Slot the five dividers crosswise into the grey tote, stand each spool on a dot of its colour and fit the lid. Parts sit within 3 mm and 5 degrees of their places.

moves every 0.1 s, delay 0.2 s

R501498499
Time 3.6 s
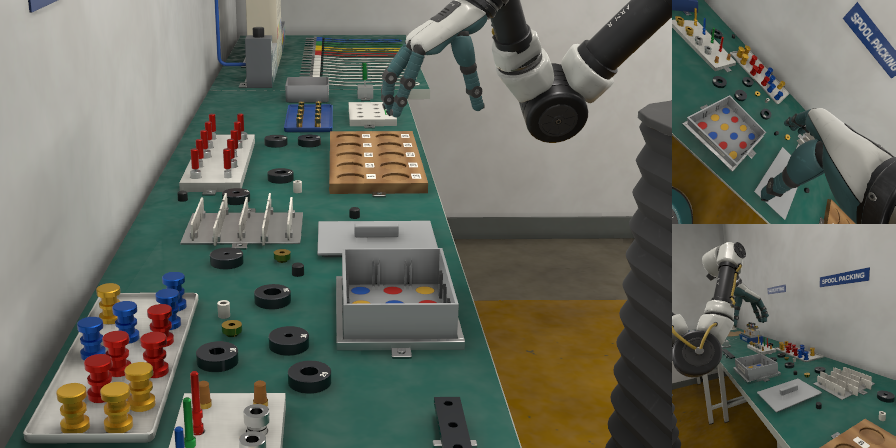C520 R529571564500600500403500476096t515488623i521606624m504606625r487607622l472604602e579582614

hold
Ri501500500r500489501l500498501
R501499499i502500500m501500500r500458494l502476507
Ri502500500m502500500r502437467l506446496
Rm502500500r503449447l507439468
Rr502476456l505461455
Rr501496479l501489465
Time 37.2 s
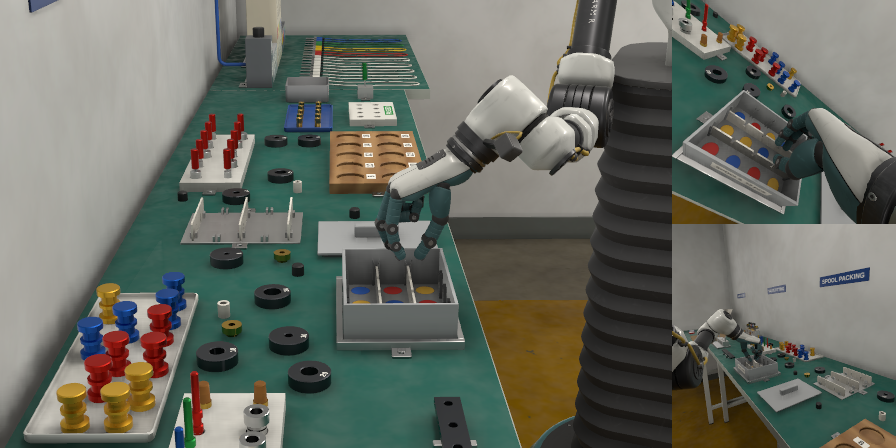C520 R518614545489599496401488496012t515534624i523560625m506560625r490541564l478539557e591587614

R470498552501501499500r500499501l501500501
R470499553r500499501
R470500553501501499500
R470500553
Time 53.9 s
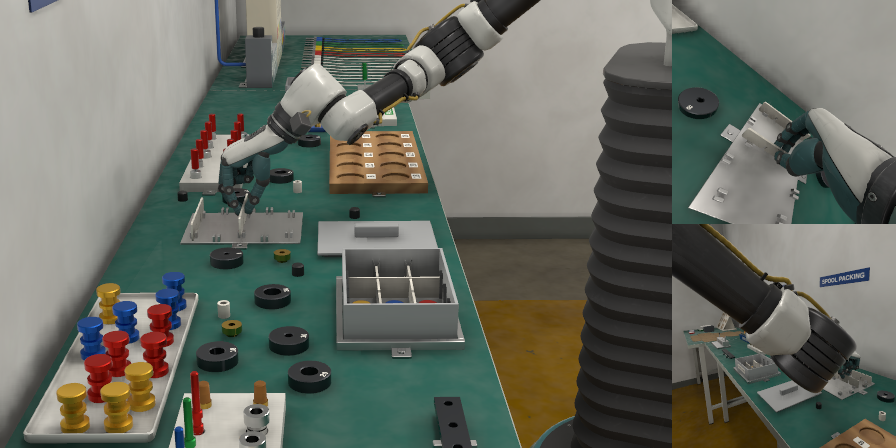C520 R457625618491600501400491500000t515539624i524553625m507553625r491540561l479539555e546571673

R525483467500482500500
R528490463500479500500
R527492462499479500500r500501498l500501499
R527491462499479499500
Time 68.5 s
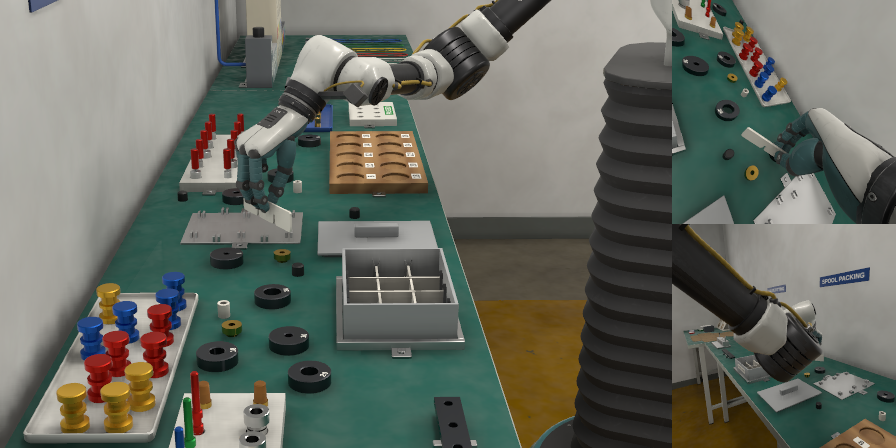C520 R471611579493600495422491438000t515539624i523553625m507553625r490542556l478541551e547574657

R536494458500479500500
R536495458500479499500
R536497459500479500500
R537497458499479500500
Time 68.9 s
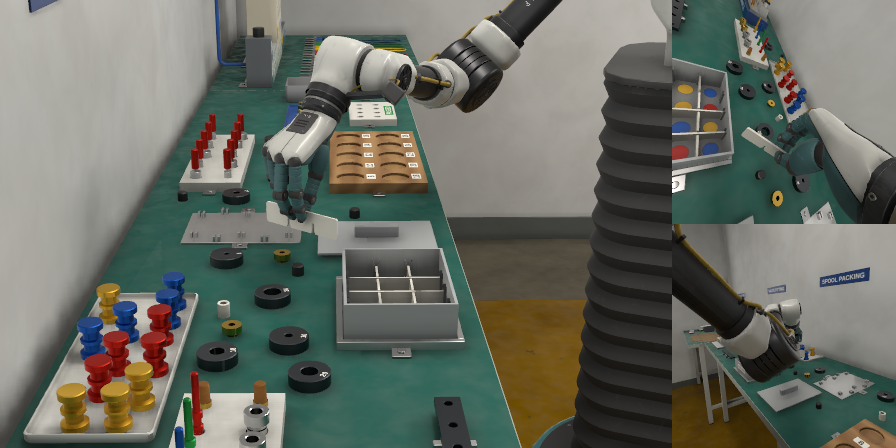C520 R484609563494600494442491419000t515539624i523553625m507553625r490543556l478542551e551578647

R537497458499479500500
R536496458500479500500
R536496458500479500500
R536497458500479500500
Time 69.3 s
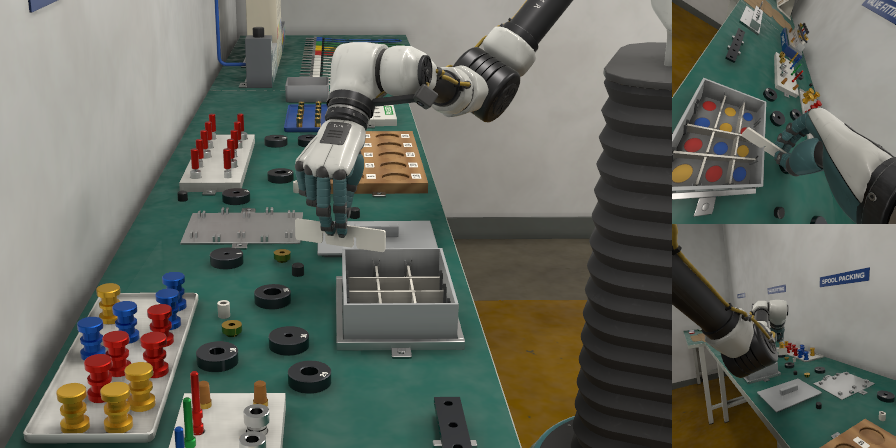C520 R497608547496600492466491407000t515539624i523553625m507553625r490543556l478542551e556579635

R534497462500480500500i500496499
R529499467500483500500
R521503477500488500500
R513508487500493500500
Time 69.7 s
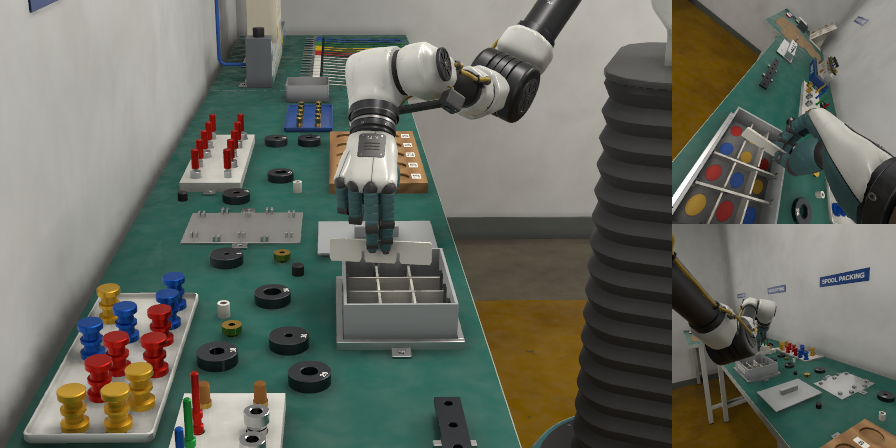C520 R510608531498600492492492401000t515539624i524553625m507553625r490543556l478542551e561576620

R506508495
R502505499
hold
hold
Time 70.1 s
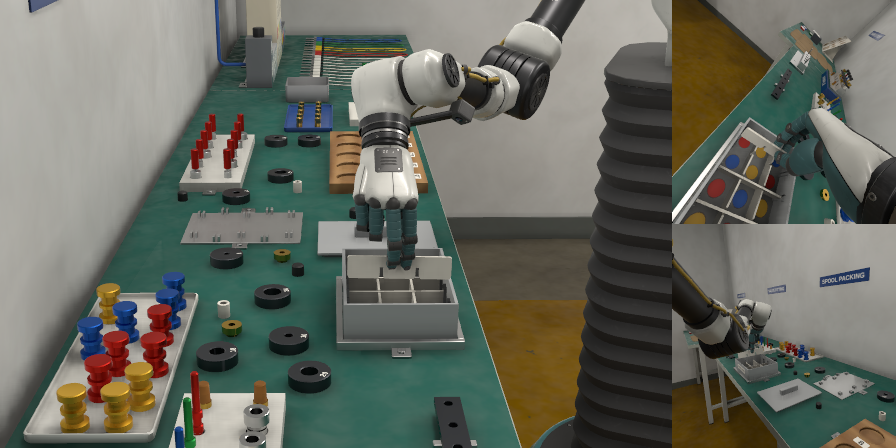C520 R514611526499600492501492400000t515539624i524553625m507553625r490543556l478542551e563574614

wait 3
R501499501
hold
R501499500
R501498500
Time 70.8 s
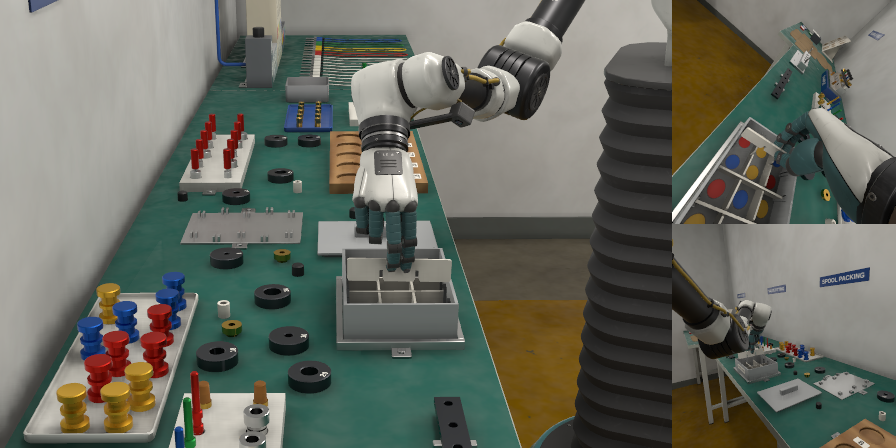C520 R514612526499600492500492400000t515539624i524553625m507553625r490543556l478542551e563574614

hold
hold
R500498500499499495500
R500498499499497491500
R499501499500497491500
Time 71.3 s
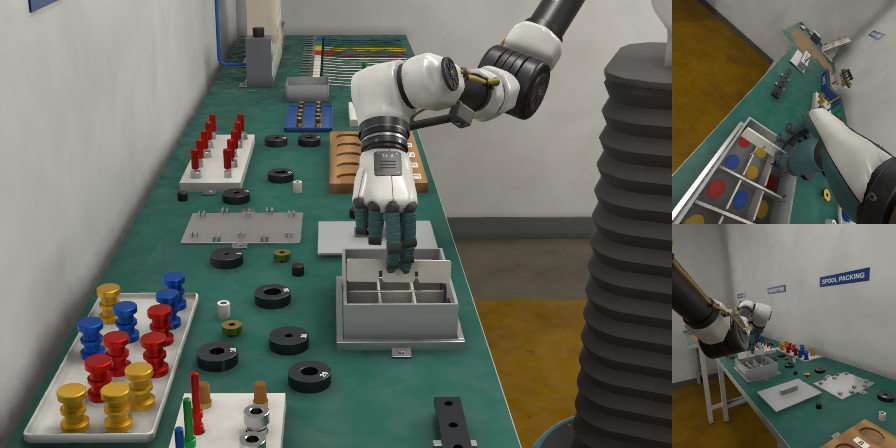C520 R514612526499600492500492400000t515539624i524553625m507553625r490543556l478542551e563574614

R500504500
R501505500
R500503501
R500503501
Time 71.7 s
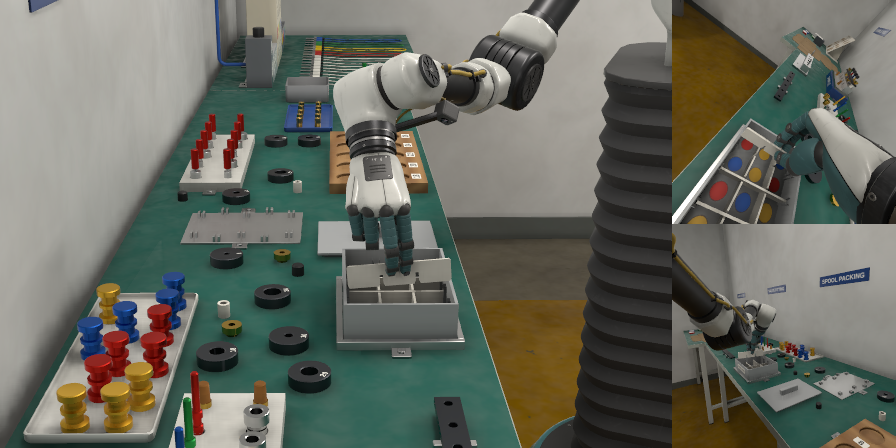C520 R513613525509599492502492400000t515539624i524553625m507553625r490543556l478542551e560569612

R501504501500500501500
R503505500499500503500
R504505500499500506500
R504505501500500506500
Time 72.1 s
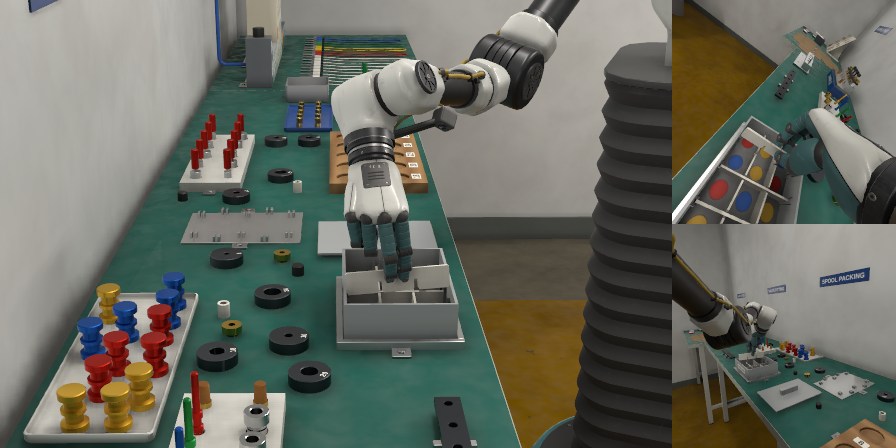C520 R513615525509599492502491400000t515539624i524553625m507553625r490543556l478542551e560569611

R503505501500500505500
R502506501
R502506501
R501503501
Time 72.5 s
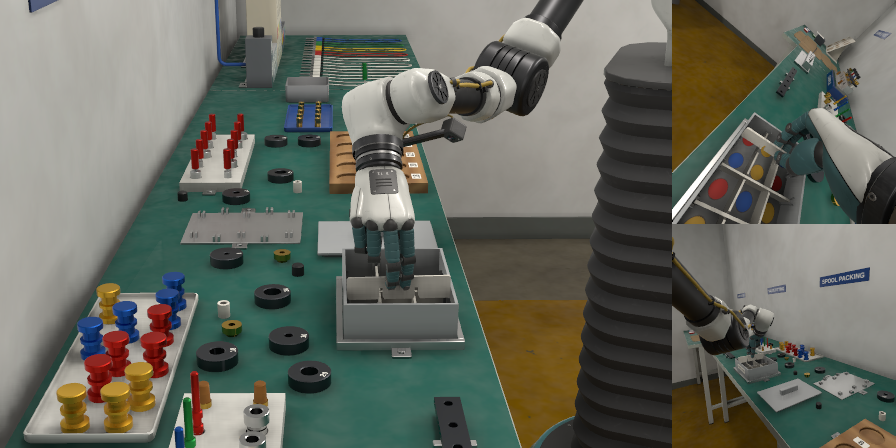C520 R514618525502600491503491400000t515539624i524553625m507553625r490543556l478542551e563572613

hold
hold
hold
R502503500
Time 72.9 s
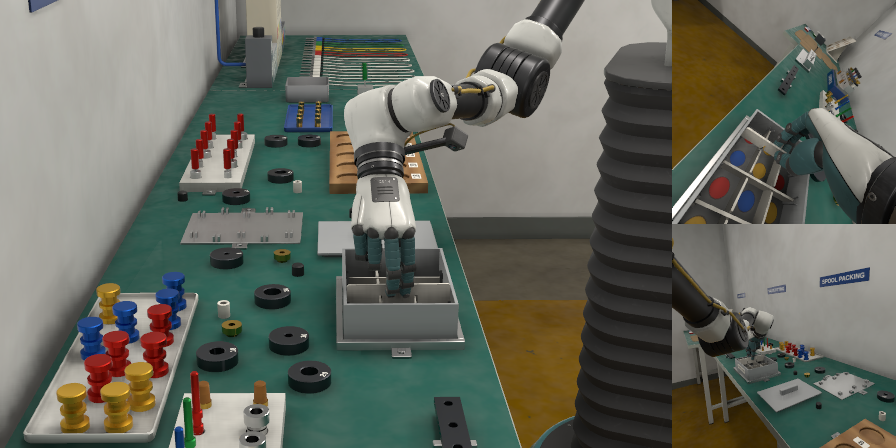C520 R514620526502600491503491400000t515539624i524553625m507553625r490543556l478542551e563573613

R502508500
R502514500
R501514501
R502513501
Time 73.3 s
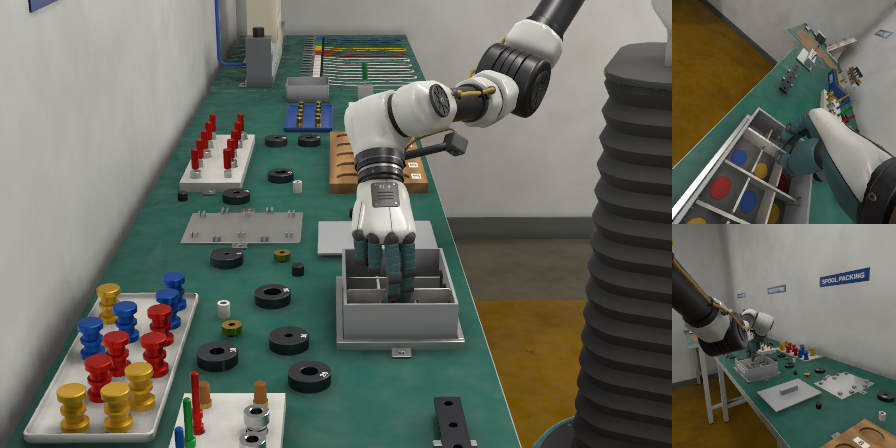C520 R514622525502600491503491400000t515539624i524553625m507553625r490543556l478542551e563573612

R502509501
R502504500
hold
hold
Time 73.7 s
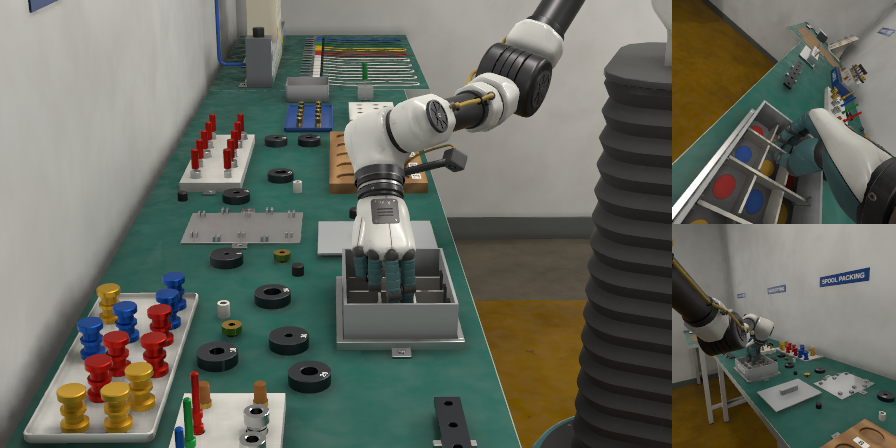C520 R514627525502600491503491400000t515539624i524553625m507552625r490543556l478542551e564572612

Rt500508498i499497499m499496499
Rt500503499i500499499m500499499
Rt500499500i500501500m500501500
Rt500497500i500503500m500503500
Rt500495500i500505500m500505500
Rt500494500i500506500m500507500r500500503l500499504
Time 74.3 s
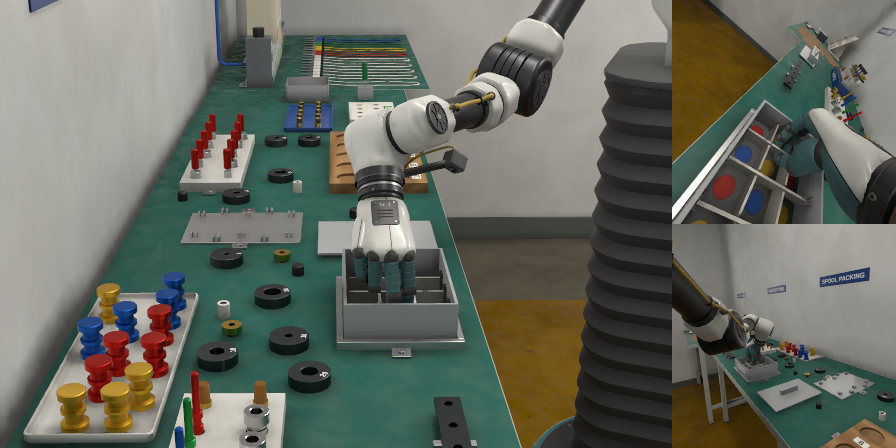C520 R514627525501600491503491400001t515537624i525554625m507553625r490543556l478542551e564572611

Rt500497500r500499504l500499503
Ri499503500m500505500r500498507l501498506
R501497500t500501500m500505500r500499504l500499503
R501490500m500505501r500501503l500500503
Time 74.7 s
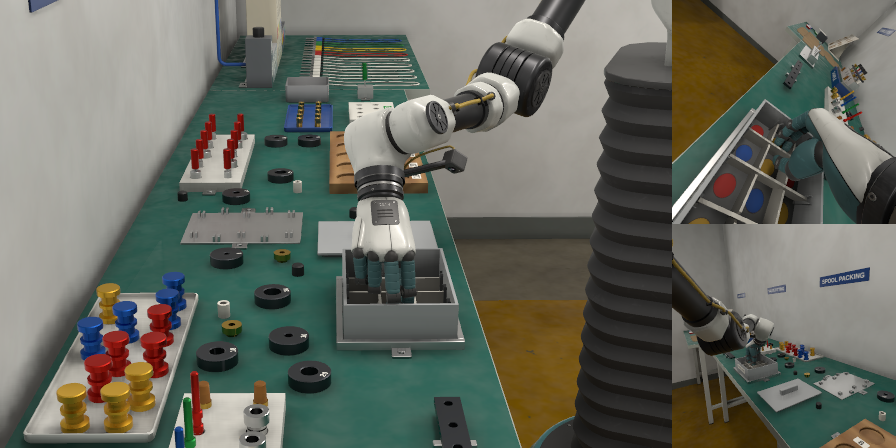C520 R514627526502600491503491400012t515532624i524560625m506558625r490542559l478541554e564572612

R501480500r500500502l500500502
R501469500r500500502
R501463501m500499500
R501467501m500498500r500499501l501500501
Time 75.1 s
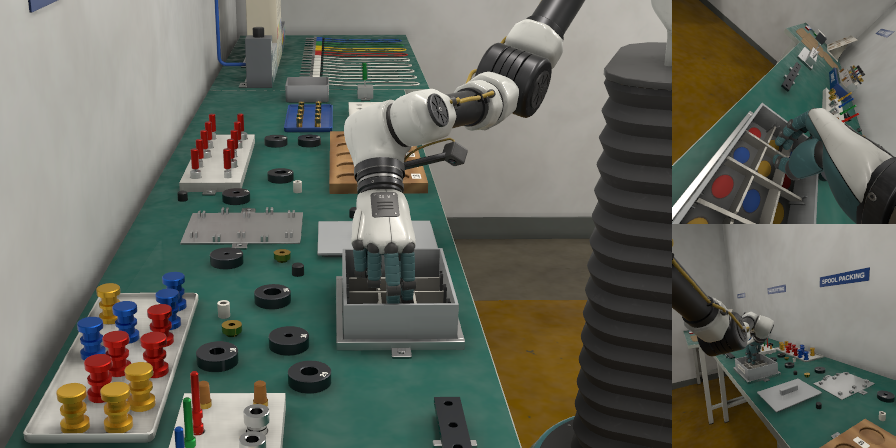C520 R514624525501600491503491400014t515533624i523561625m506563625r490541564l478540558e564572612

R502476501r500499501
R501485501r500499501
R501490500m500499500r500500501
hold
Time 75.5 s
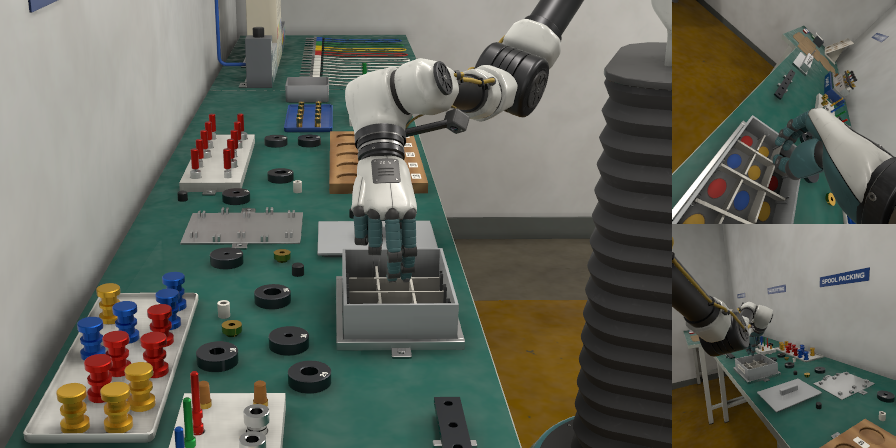C520 R514613525501600491503491400013t515533624i523561625m506561625r490540565l479540559e563573613

hold
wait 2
Rt500495501i500506502m500497497
Rt499482503i498521504m499486485
Rt500466501i496534501m499482467
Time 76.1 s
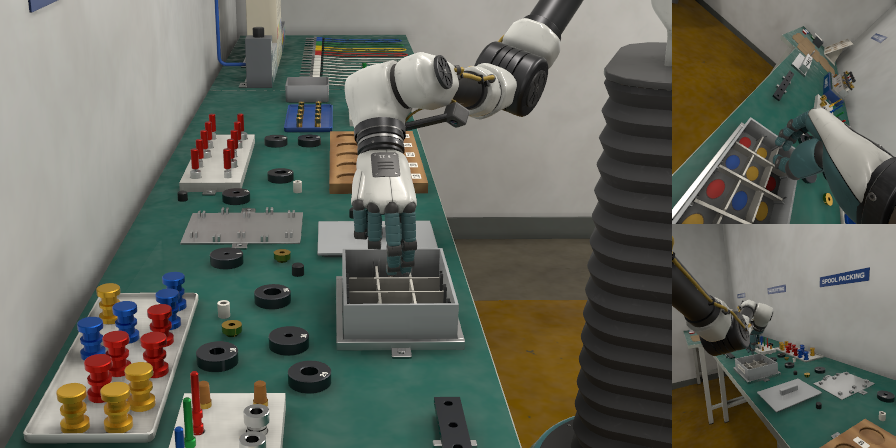C520 R514612525502600491503491400013t515533624i523561625m506560625r490540566l479540559e562572613

R501497501t500462498i492535497m499489459
Rt501471496i495524495m500498468
Ri496512497m501501483
Rm501500493
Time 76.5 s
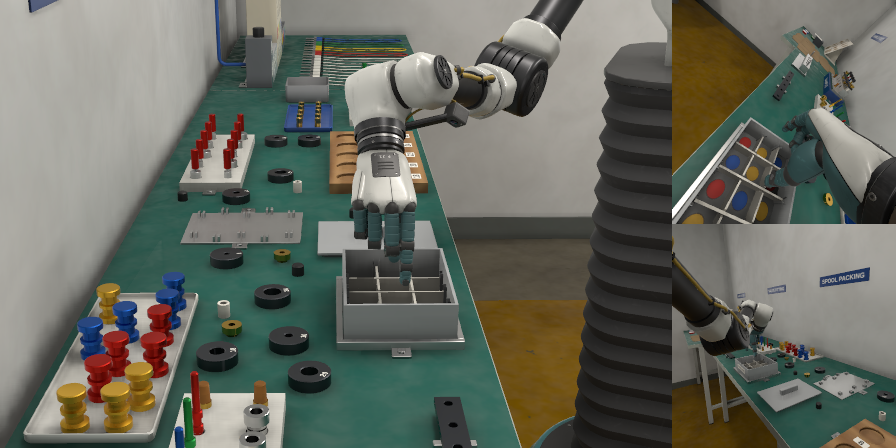C520 R514612525502600491503491400058t515497625i518598626m505543586r490540566l479540559e562572613

hold
R502497500t500505501i499495501
R502490500t500512501i500488501
R502482500t500515501i500488500
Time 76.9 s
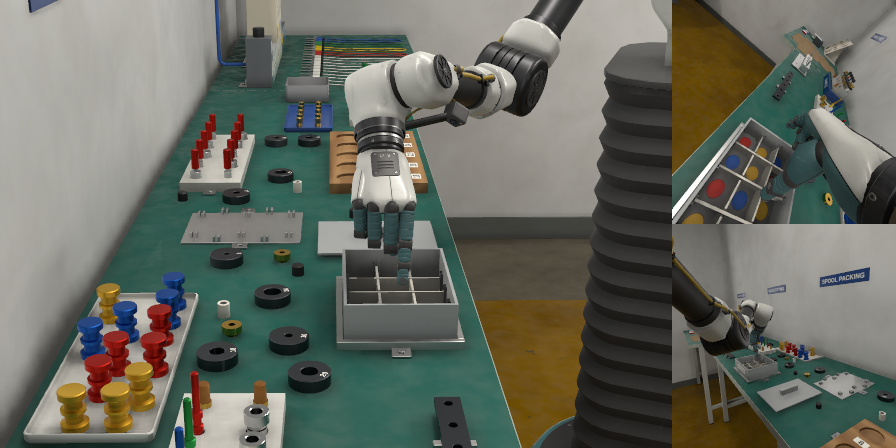C520 R514612525502600491503491400071t515488623i516603625m506544575r490540566l479540559e562572613

R501476501t500513500
R501476501t499512500i499492499
R501483501t499513500i499487500
Rt500513500i500487500
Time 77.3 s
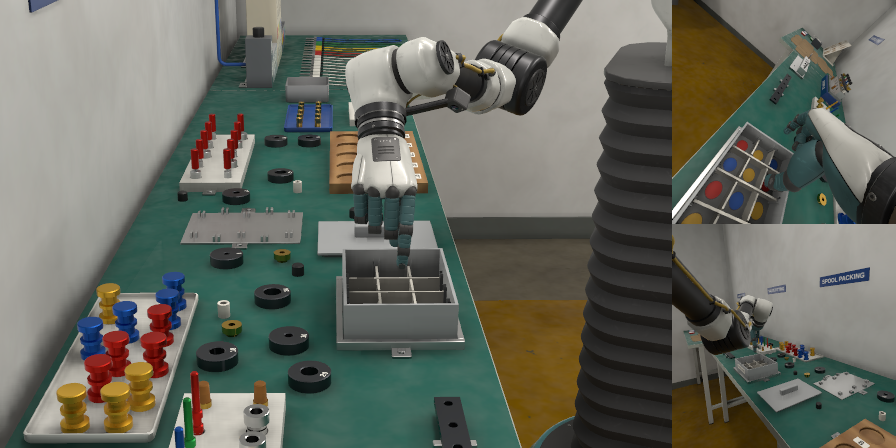C520 R514606525501600491503491400047t515504624i516590625m506544575r490540566l479540559e562572613

Rt500501500i500498500
Rt501505500i501495500m500500498r500500499
Rt500502500i500496500m500500499r500499500
hold
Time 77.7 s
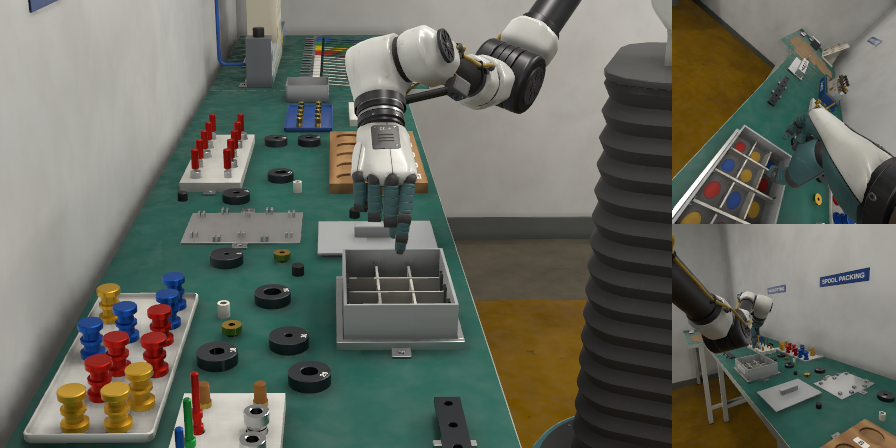C520 R514603525501600491503491400032t515515624i515579625m506544575r490540566l479540559e561571613

Rt500499500i500499500m500500501r500500501
Rt500505499i500495499m500500499r500501499 B501500499
Rt500502500i500498500m500500501r500501500 B505501498
Rt500506499i500494499m500500499r500500499l500500499 B512503497
Rt500500501i500502500m500500501r500500501l500499501 B519505496
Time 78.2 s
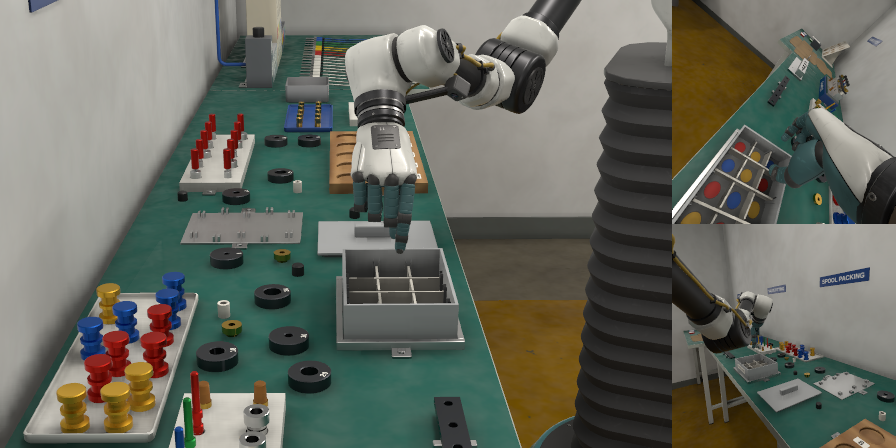C520 R514603525502600491503491400026t515518624i515574625m506543574r490540566l479540559e561571613

Rt500499500 B525506494
B531507493
Ri500501501 B536508492
B541510491
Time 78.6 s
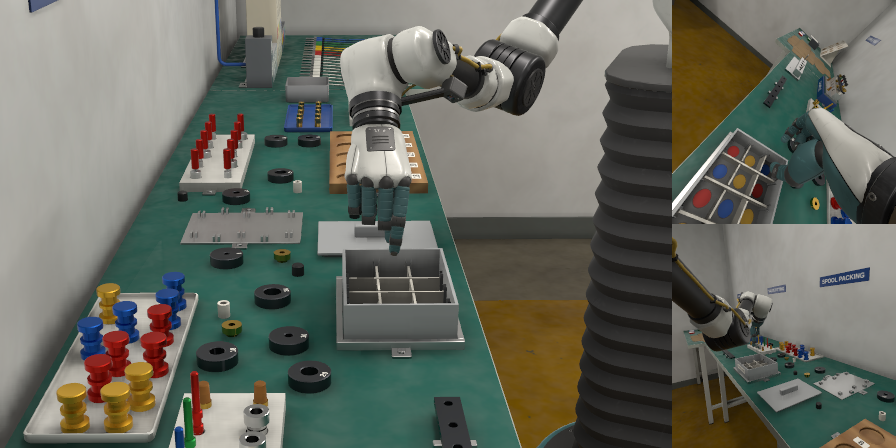C520 R511603521501600491502491400023t515521624i515572625m506543574r490540566l479539560e560571607

B544511490
B547511489
B549511489
B550512489
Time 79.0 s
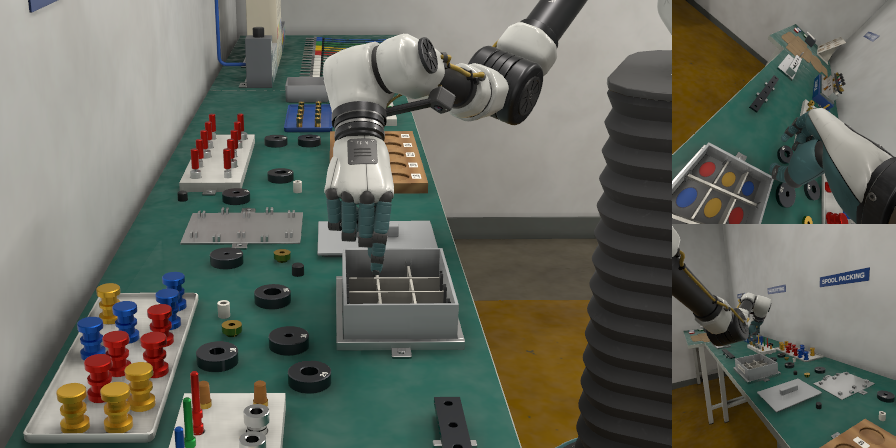C520 R505603508501600491499491400024t515519624i515574626m506543574r490540566l479539560e556571593

B550512488
B550512488
B548511489
B545511490
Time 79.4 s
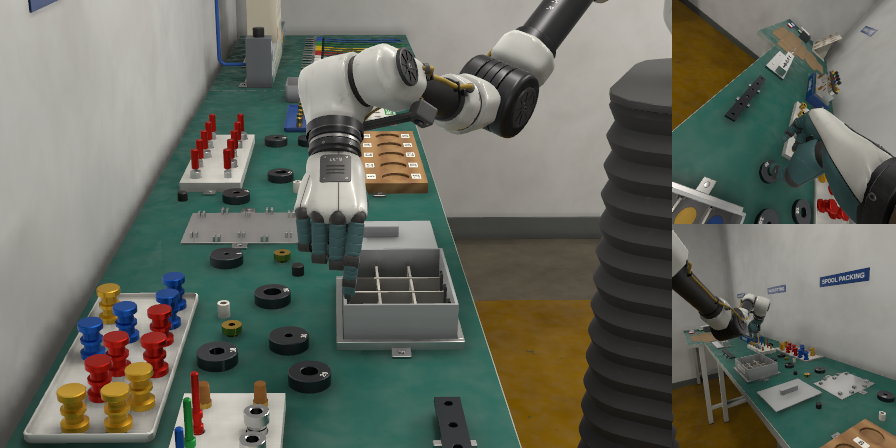C520 R497603491501600491496491400024t515519624i515574626m506543574r490540566l479539560e551571575

B542510490
B539509491
B534508492
B528507494
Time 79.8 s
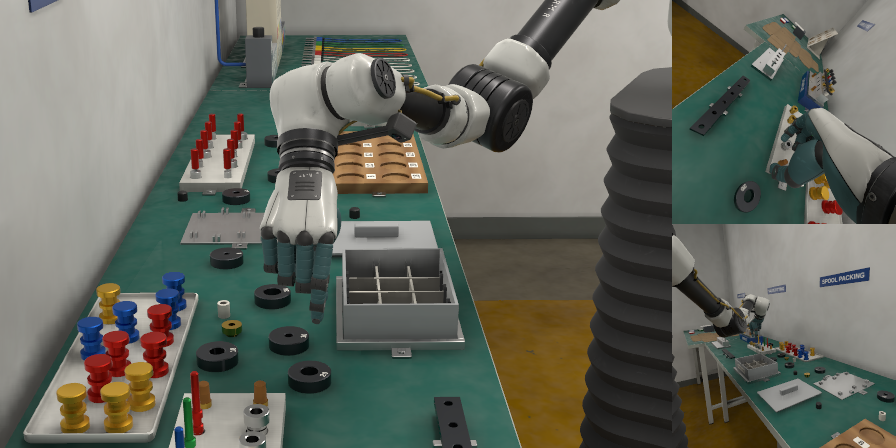C520 R489603477501600491493491401024t515519624i515574626m506543574r490540566l479539560e545571559

B522505495
B515503496
B509502497
hold
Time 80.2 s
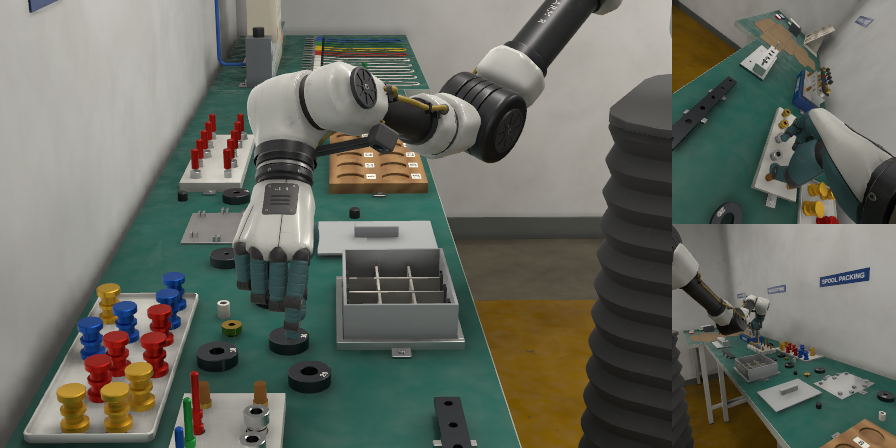C520 R484603468501600491491491401024t515519624i515574626m506543574r490540566l479539560e541571549

hold
hold
hold
hold
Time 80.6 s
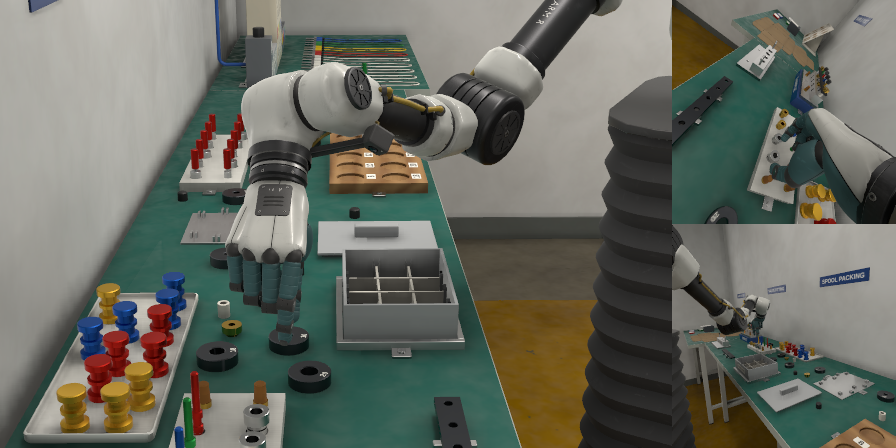C520 R482603467500600491491491401024t515519624i515574626m506543574r490540566l479539560e540571548

R497499504500503499500
R491499511500507498500
R483499521500512496500
R477500527499516495500
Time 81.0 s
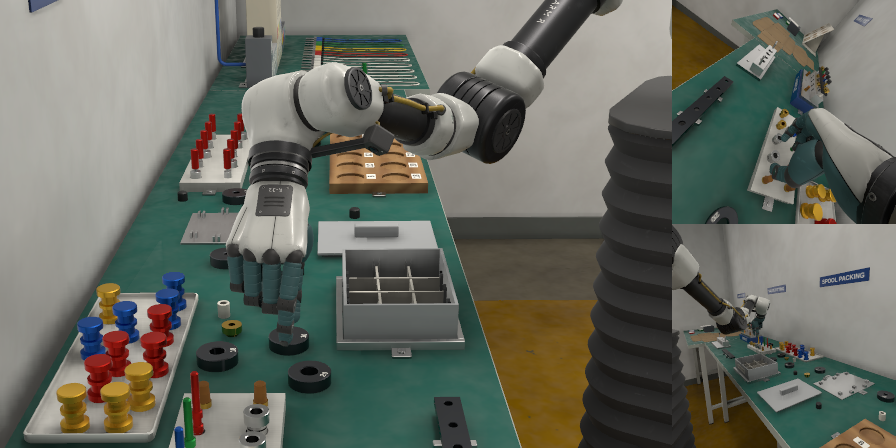C520 R482603467501600491490491401024t515519624i515574626m506543574r490540566l479539560e540571547

R473501531499519494500
R472501532499520494500
R472501531498520493500
R472501531498519493500
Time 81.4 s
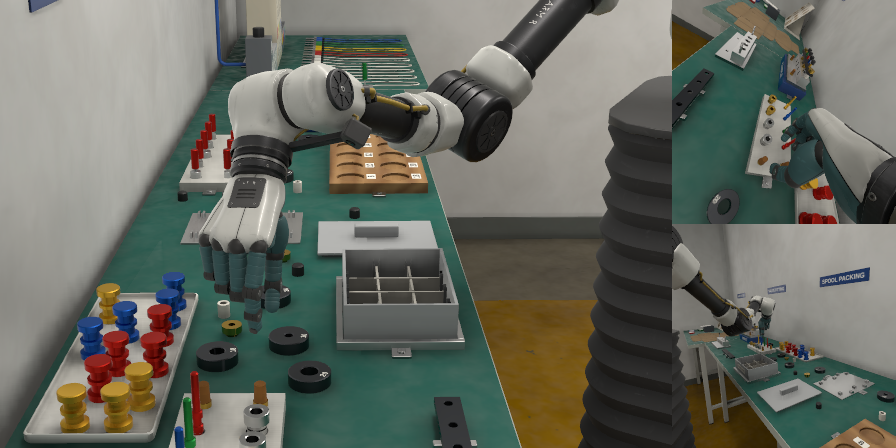C520 R474604476505599490471492405024t515519624i515574626m506543574r490540566l479539560e537572555

R472502532497519494500
R472501533497520494500
R472502533497520495500
R472501532496520495500
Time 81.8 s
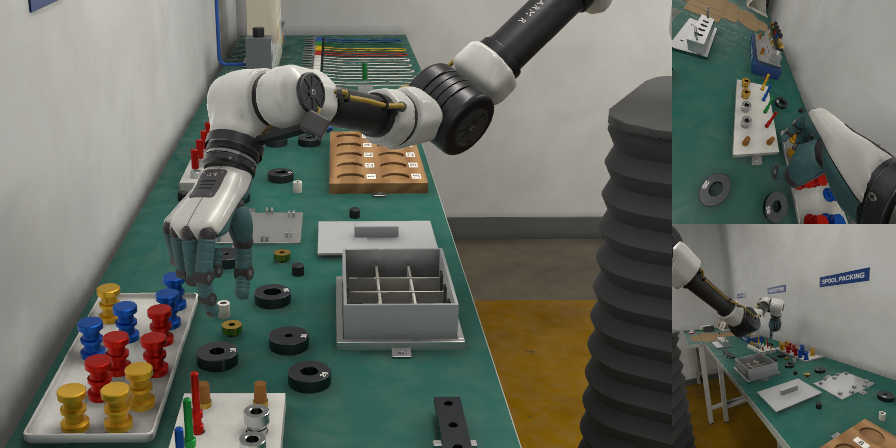C520 R463605487511598485447493415024t515519624i515574626m506543574r490540566l479539560e532572564

R472503532496520495500
R472502533496520495500
R473502533496520495500
R473502532495520496500
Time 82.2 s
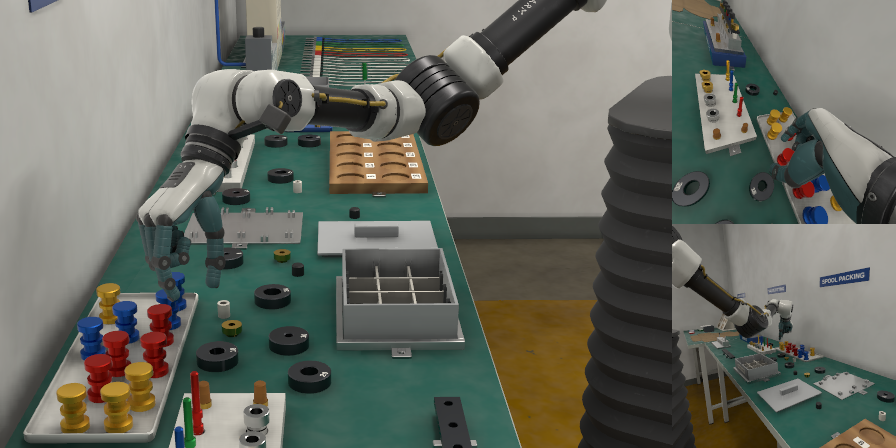C520 R452606499513596477427494432024t515519624i515574626m506543574r490540566l479539560e529571573

R474502532494520496500
R473502533494519497500
R473502533494519497500
R473503533494520497500
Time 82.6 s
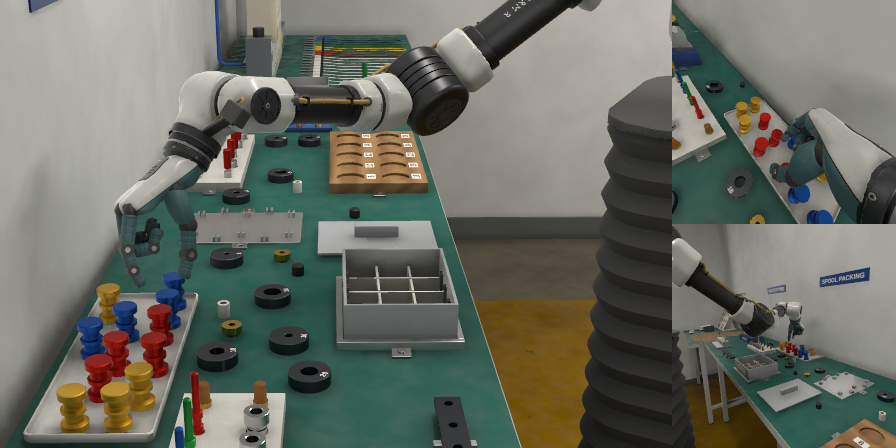C520 R442608511512594468411496454024t515519624i515574626m506543574r490540566l479539560e527569579

R474502533494520498500
R474502532494520498500
R477502530494518499500
R480503526495516499500
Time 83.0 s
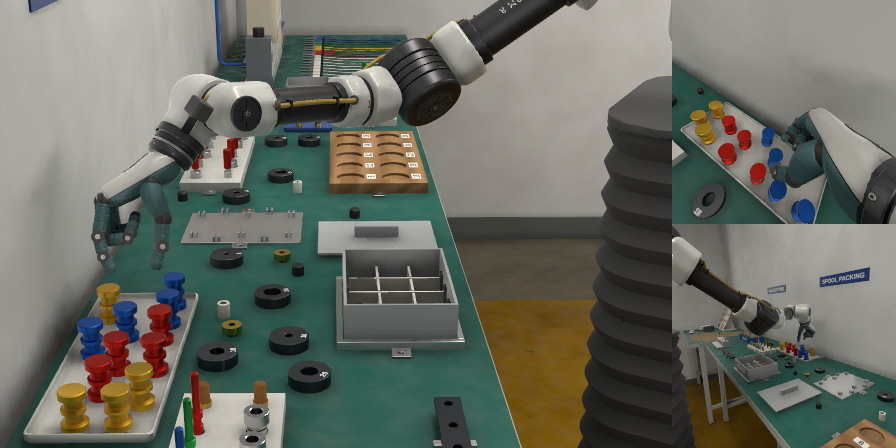C520 R431610523507590457402497478024t515519624i515574626m506543574r490540566l479539560e525567584

R486507519496512500500
R492509511498508500500
R498509504
R501506501
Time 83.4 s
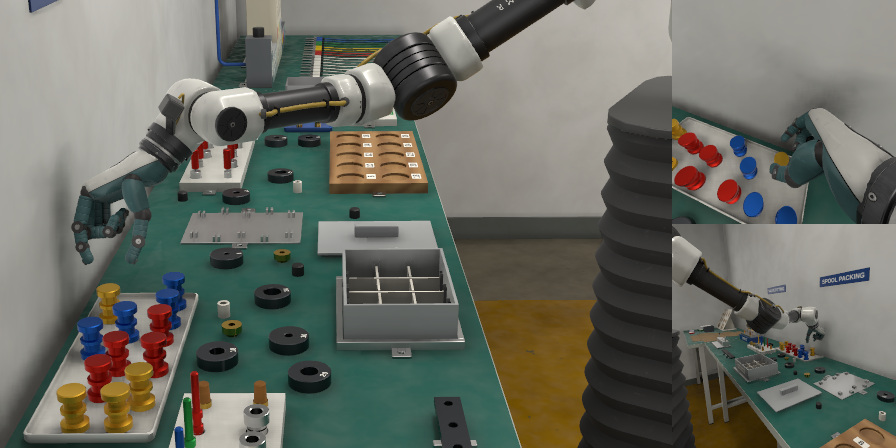C520 R422612533498587451400498499024t515519624i515574626m506543574r490540566l479539560e524565585

R502502501
hold
hold
hold
